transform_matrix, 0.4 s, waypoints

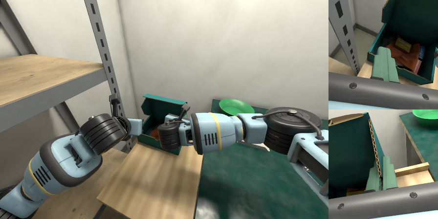R 640 -168 162, 80 -50 -34, -53 -85 -1, 3. L 586 55 206, 80 -21 -56, -25 -97 0, 0. Base. Head -8 36. Camera 217 -12 526, 80 -11 -59, -14 -99 0
right matrix: 0.278 -0.531 0.801 0.640 -0.189 -0.847 -0.496 -0.168 0.942 -0.014 -0.336 0.162; gripper: 0.003
left matrix: 0.546 -0.252 0.799 0.586 -0.140 -0.968 -0.209 0.055 0.826 0.002 -0.564 0.206; gripper: 0.000
base: 0.000 0.000 0.000
head: -0.137 0.630

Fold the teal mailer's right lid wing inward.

right matrix: 0.227 -0.529 0.818 0.636 -0.154 -0.848 -0.506 -0.166 0.962 -0.011 -0.274 0.157
left matrix: 0.547 -0.252 0.799 0.586 -0.140 -0.968 -0.209 0.055 0.826 0.002 -0.564 0.206
